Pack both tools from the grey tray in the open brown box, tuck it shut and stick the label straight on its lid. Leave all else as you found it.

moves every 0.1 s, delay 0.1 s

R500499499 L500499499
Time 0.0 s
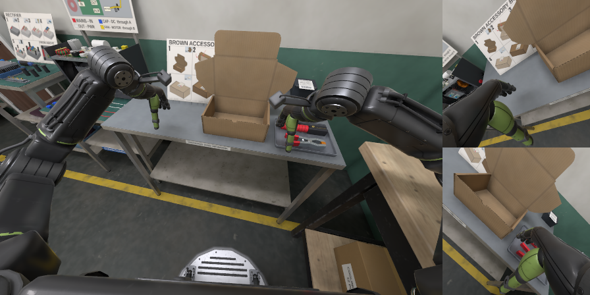C548 R550581339500600500505500600096t515488623i521606624m504606625r487607622l472604602e616557284 L446579362500600500496500400096t515512623i521394624m504394625r487393622l472396602e395571296

B505500501
B517500504
B530500507
B538500509
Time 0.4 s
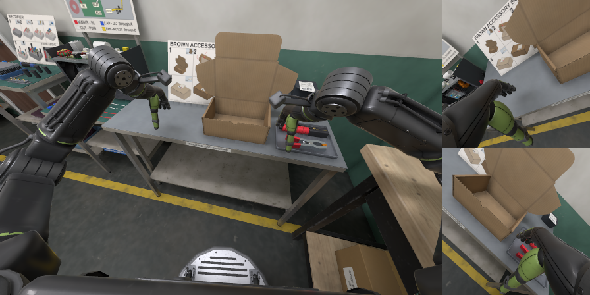C547 R550581339500600500505500600096t515488623i521606624m504606625r487607622l472604602e616557285 L446578363500600501496501400096t515512623i521394624m504394625r487393622l472396602e395571297

B539501509
B530501507
B514500503
hold
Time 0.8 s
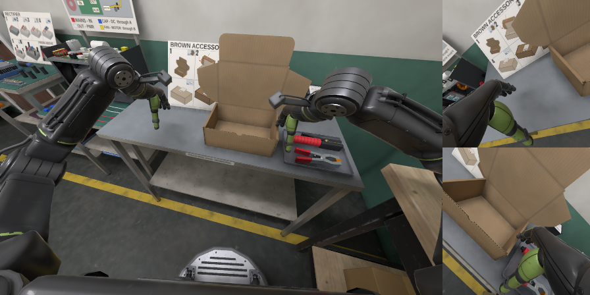C548 R550582338500600498505502600096t515488623i521606624m504606625r487607622l472604602e616557281 L446579361500600499496499400096t515512623i521394624m504394625r487393622l472396602e395571293

hold
hold
hold
hold
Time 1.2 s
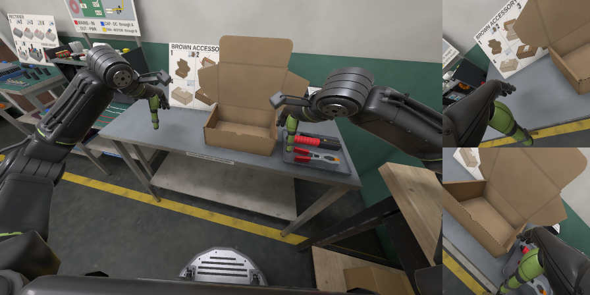C547 R550581339500600500505500600096t515488623i521606624m504606625r487607622l472604602e616557285 L446578362500600500496500400096t515512623i521394624m504394625r487393622l472396602e395571297

hold
hold
hold
hold
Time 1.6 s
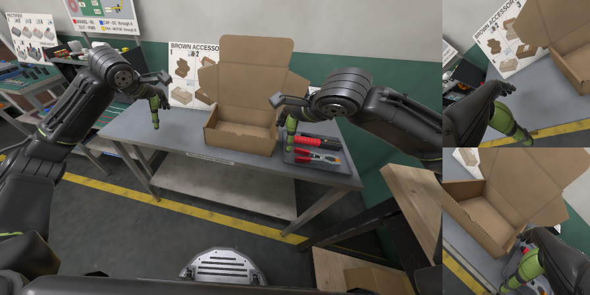C548 R550581339500600499505501600096t515488623i521606624m504606625r487607622l472604602e616557284 L446579362500600500496500400096t515512623i521394624m504394625r487393622l472396602e395571296

R517494498500502500500t500504501i500496501m500495500r500495500l500497502 L505492514500499493500t500496501i500504501m500505500r500505500l500503502
R535490497500505500500t500512501i500488501m500488500r500488500l500491505 L510484529500498486500t500489501i500512501m500512500r500512500l500509505
R543488496500506500500i500486501m500488500r500488500 L512480534501497483500t500488501i500514501m500512500r500512500
R543488496500505500500t500512500i500489500m500488500r500488500l501491504 L512480534501497482500t500487500i500511500m500512500r500512500l501509504
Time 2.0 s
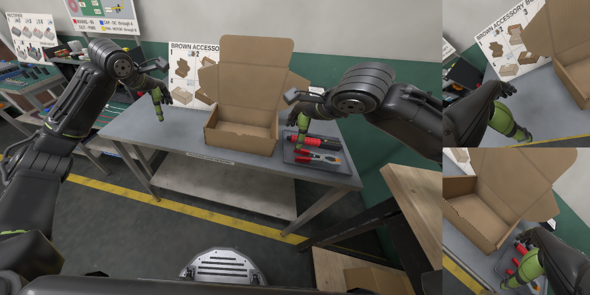C548 R559579338500600499510501600086t515496624i521596626m504598625r488598622l472598605e620556279 L449574370513599500498500400086t515504624i521404626m504402625r488402622l472402605e398570299

R542487496500505500500t500512500i500489500m500488500r500488500l501490503 L511480534501497482500t500489500i500510500m500511500r500511500l501510503
R541488496500506499500t500508500i500496500m500493500r500493500l500491502 L511480534501496483500i500504500m500503500r500507500l500507502
R540493496500507499500t500510500i500496500m500498500r500494500l500494501 L511481533501496483500i500503500m500504500l500504501
R538502496500507500500t500504500i500496500m500496500r500496500l500497500 L511481534502497482500t500490500i500504500m500503500r500502500l500501500
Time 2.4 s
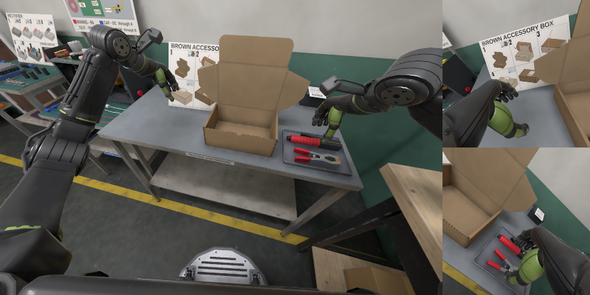C548 R577574337500600500518500598062t515509624i521586626m504586625r488586622l472586609e627555268 L455566385539592501503500400064t515492624i521414626m504412625r488414622l472412609e406568305

R528518497501507500500t500509500i500495500l500498500 L511482534502497482500t501479498i500510500m500507500
R516532498501507499500t501521497i500488499m500492499 L511482534501496482500t500496500i500502500m500502500r500501500
R506539499500506499500t500504500i500497500m500498500 L511482534501496483500t499508500i500497500m500499500
R501538499500505500500t500492500i500503500 L510483532502497484500m500498500
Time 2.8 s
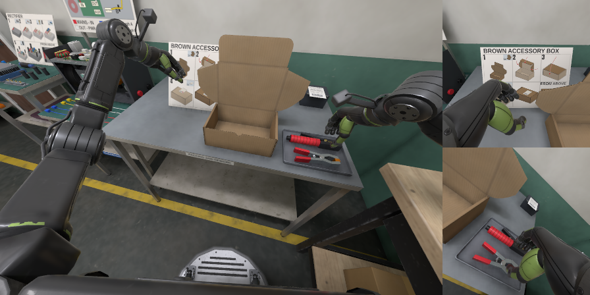C548 R588586336500600500529500596037t516525623i521576625m504579625r488582622l472584609e631557257 L461558402564577504508499400051t515483624i521418626m504417625r488415622l473413609e419562312

R499524499500503500500 L506488519501498490500
Ri500503500m500501500 L501495506t500503500
R498499498
L498499498501499500500
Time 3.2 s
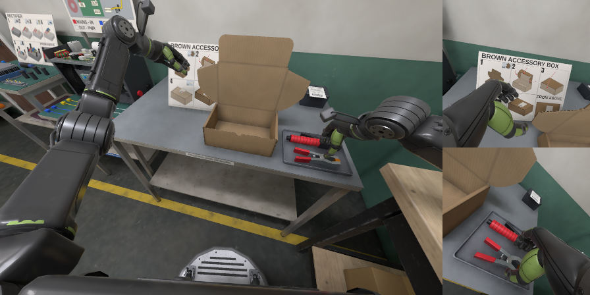C548 R588593336500600500531500595053t515513624i521581625m504581625r488582622l472584609e631559256 L464555407570571506509499400060t514490624i521416626m504416625r488415622l473413609e423559314

hold
hold
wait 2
R499498499 L499498499
R499497499 L498498498
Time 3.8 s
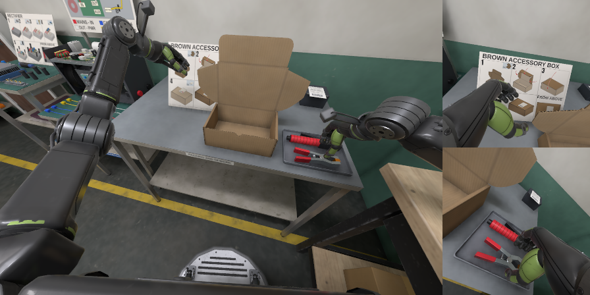C548 R588593336500600500531500595054t515512624i521581625m504581625r488582622l472584609e631559256 L463555407570571507510500400060t515491624i521416626m504416625r488415622l473413609e423559314

hold
hold
hold
R503519503500492500500e502499492
R505537506500485500500
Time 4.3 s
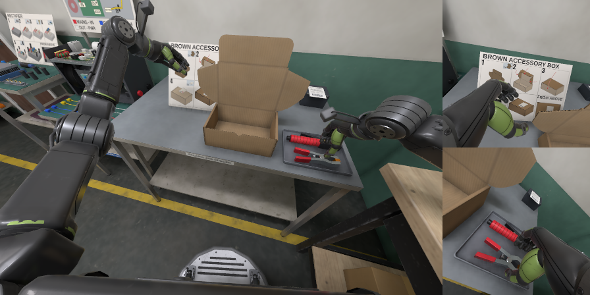C548 R588592336500600500531500595054t515512624i521581625m504581625r488582622l472584609e631559256 L463554407570571507510500400060t515491624i521416626m504416625r488415622l473413609e422559314

R506539504500488500500
R503530501501493500500
R500516500
hold
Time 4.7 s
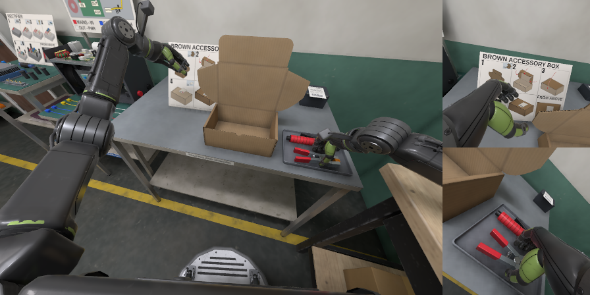C548 R590607338500600500515500599054t515512624i521581625m504581625r488582622l472584609e632560251 L463555407570571507510500400060t515491624i521416626m504416625r488415622l473413609e422559314

R499499499500500500500
hold
Rt500507500i500494500m500494500r500494500l500494500
Rt500513500i500488500m500488500r500488500l500488500
R499499500i500488500m500488500r500488500l500489500
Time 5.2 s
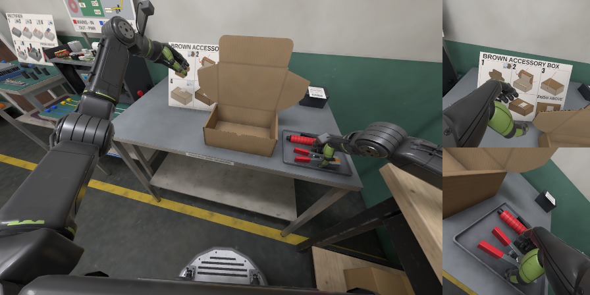C548 R590609338500600500515500599052t515514624i521581626m504580625r488581622l472582609e632560251 L463555407570571507510500400060t515491624i521416626m504416625r488415622l473413609e422559314

R498499500t500510500i500487500m500488500r500488500l500489500
Rt500502499i500496499m500500499r500495500l500495500
R497500499t502515496i500492497m500499498r500497499
Rt503529490i500486495m500497497r500497499
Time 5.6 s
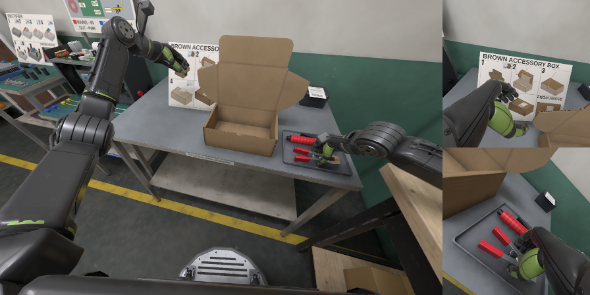C548 R589609338500600500515500599032t515521625i521570626m504567625r487568622l472568609e632561251 L463555407570571507510500400060t515491624i521416626m504416625r488415622l473413609e422559314

R498499499t503532489i499484495m500494498r500496499l500499500
R498498500t502531489i499481495m500493499l501497500
R500492499
R502484499i500480495r501495499
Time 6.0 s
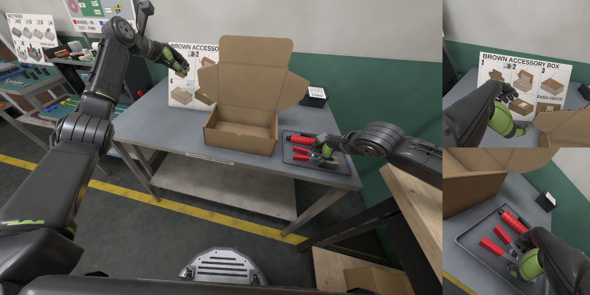C548 R589609338500600500515500599029t516525623i520571625m504567624r487568622l472568609e632561252 L463555407570571507510500400060t515491624i521416626m504416625r488415622l473413609e422559314

R502468499l500497499
R501454498
R500446499r500494498l499500500
R497447500
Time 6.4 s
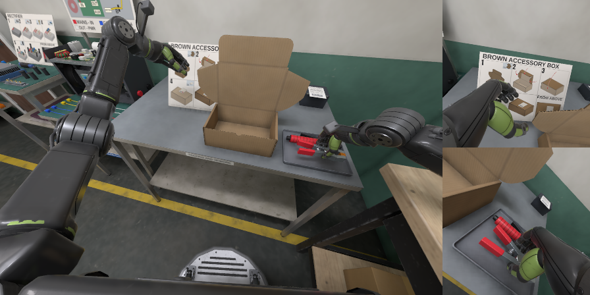C548 R590597338500600500515500599029t516525624i520571626m504567625r488568622l473564609e632558252 L463555407570571507510500400060t515491624i521416626m504416625r488415622l473413609e422559314

R487452504
R476458508e489491535
R464472513
R455486516
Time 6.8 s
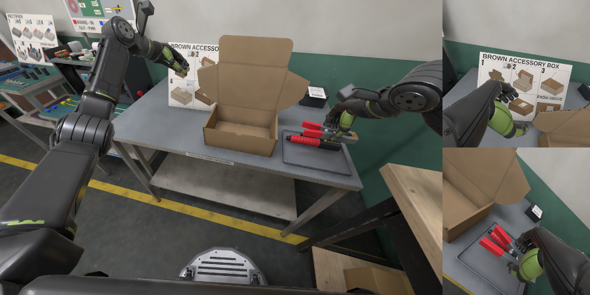C548 R585577340500600500515500599029t516525624i520571626m504567625r487567622l472565609e629555261 L463555407570571507510500400060t515491624i521416626m504416625r488415622l473413609e422559314

R450495517t500531489m501493497l500501500
R450498518
R451499518
R450499517e467496539
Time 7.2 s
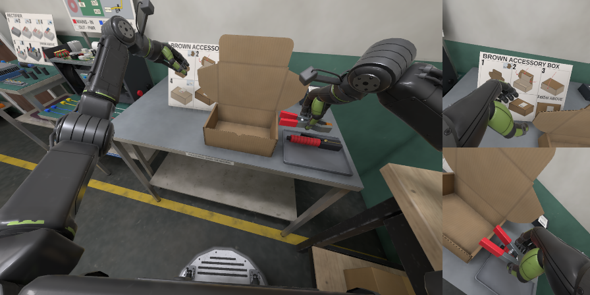C548 R565573347500600500515500599029t516524624i520571626m504566624r487567622l472566609e619554280 L463554407570571507510500400060t515491624i521416626m504416625r488415622l473413609e423559314

R450499517500500501500e465495536
R450499517e462495533
R450502516497499501500e459496531 Le500499500
R451505514493498501500e457498528
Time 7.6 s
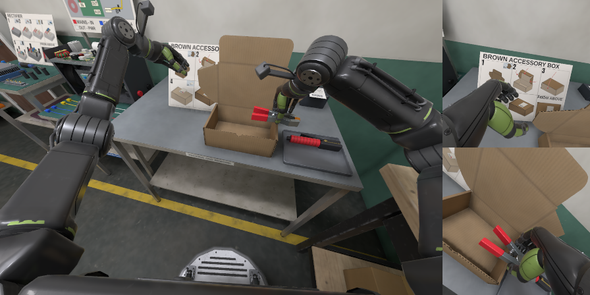C548 R544575355500600499515501599029t516524624i520571626m504566624r487567622l472566609e604553296 L463555407570571507510500400060t515491624i521416626m504416625r488415622l473413609e422560313

R451509512489496501500e454498525
R454509510489496502500
R471506505493497502500
R490501501498499501500
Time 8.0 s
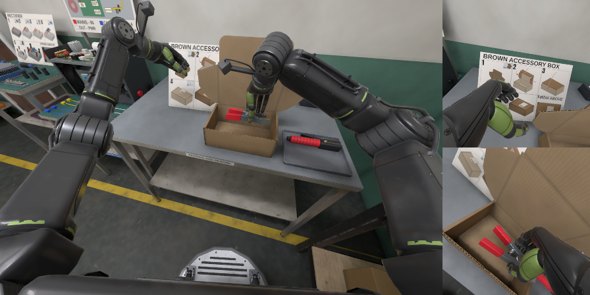C548 R523578360499599485510515598029t516524624i520571626m504566624r487567622l472566609e585552307 L463555407570571507510500400060t515491624i521416626m504416625r488415622l473413609e422560313

hold
hold
hold
Rt499530489l500499500
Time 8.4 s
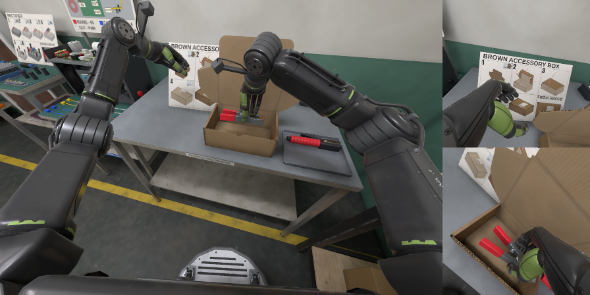C548 R520579360498599483509517598029t516524624i520571626m504566624r487567622l472566609e582552308 L463555407570571507510500400060t515491624i521416626m504416625r488415622l473413609e422560313

R502499499
hold
hold
hold
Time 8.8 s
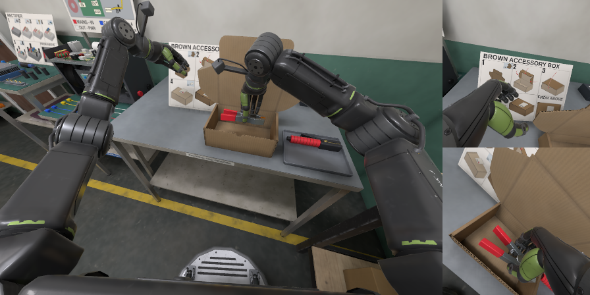C548 R520579360498599483509517598029t515524624i520570626m504566624r487568622l472566609e583552307 L463555407570571507510500400060t515491624i521416626m504416625r488415622l473413609e422560313

hold
R501515500
R501533501
R501542501
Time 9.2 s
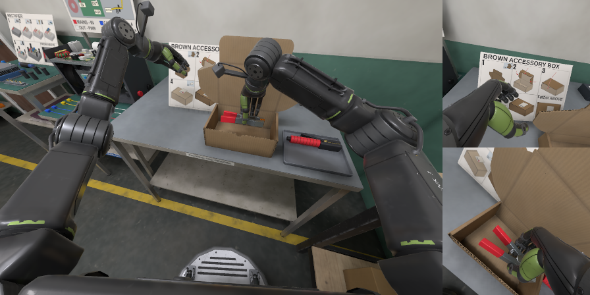C548 R521584361498599483509517598029t515524624i520570626m504566624r487568622l472565609e583553307 L463555407570571507510500400060t515491624i521416626m504416625r488415622l473413609e422560313

R500540501500500500500
R500538500
R500534500e501516498
R501525500e502511498
